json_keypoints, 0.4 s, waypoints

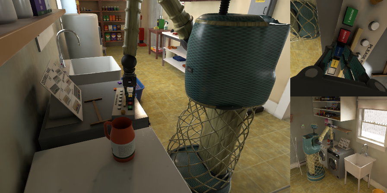R 527 -113 60, 0 -1 -100, 97 -23 0, 23. Base. Camera 718 813 573, -26 -84 -47, -96 29 1
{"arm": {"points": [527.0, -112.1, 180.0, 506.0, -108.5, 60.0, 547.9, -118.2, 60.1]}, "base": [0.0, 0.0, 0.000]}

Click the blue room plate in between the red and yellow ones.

{"arm": {"points": [527.6, -115.7, 193.9, 501.7, -110.1, 73.8, 553.9, -122.5, 74.0]}}
